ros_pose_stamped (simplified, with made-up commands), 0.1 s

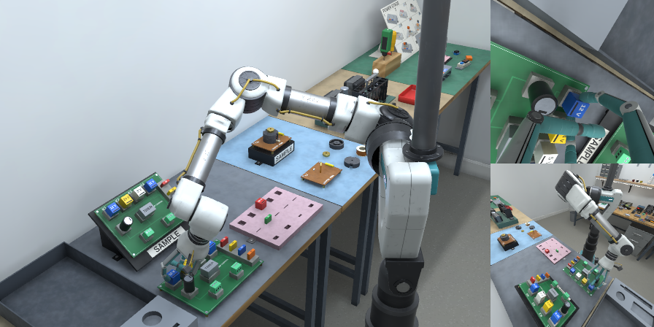R 595 6 56, 40 -24 -88, 76 -46 47, 41, tips 0 41 169, 19 7 204, -17 7 204. Base. Camera 267 1154 1118, 10 -85 -52, -99 -10 -2
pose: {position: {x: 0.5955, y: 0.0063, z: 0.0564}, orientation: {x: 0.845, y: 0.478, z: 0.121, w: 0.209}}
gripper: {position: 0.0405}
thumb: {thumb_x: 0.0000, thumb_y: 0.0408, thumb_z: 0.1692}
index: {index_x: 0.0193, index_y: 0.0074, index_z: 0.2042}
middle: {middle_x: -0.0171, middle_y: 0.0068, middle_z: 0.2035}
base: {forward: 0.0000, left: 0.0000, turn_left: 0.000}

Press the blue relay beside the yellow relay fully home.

pose: {position: {x: 0.5952, y: 0.0066, z: 0.0591}, orientation: {x: 0.845, y: 0.477, z: 0.122, w: 0.210}}
gripper: {position: 0.0254}
thumb: {thumb_x: 0.0000, thumb_y: 0.0410, thumb_z: 0.1691}
index: {index_x: 0.0072, index_y: 0.0058, index_z: 0.2015}
middle: {middle_x: -0.0054, middle_y: 0.0046, middle_z: 0.2005}
base: {forward: 0.0001, left: 0.0002, turn_left: 0.000}
